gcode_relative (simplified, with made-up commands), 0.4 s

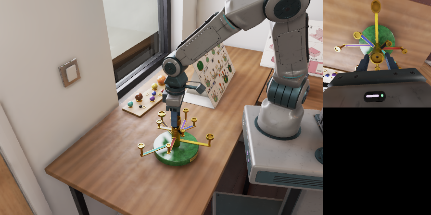R 436 70 158, 0 0 -100, 6 100 0, 48. Base. Camera 338 831 758, 16 -80 -58, -98 -17 -3

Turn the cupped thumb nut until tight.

G91 G1 X0.7 Y0.2 Z-0.5 A0.0 B0.0 C48.2 S47.9
